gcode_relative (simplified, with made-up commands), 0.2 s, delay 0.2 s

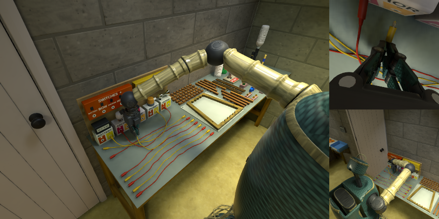R 750 193 42, -1 -1 -100, 10 -99 1, 5. Camera 99 458 762, 63 -46 -63, -59 -81 1

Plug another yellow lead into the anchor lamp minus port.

G91 G1 X8.8 Y3.5 Z1.1 A0.5 B0.2 C0.0 S0.0
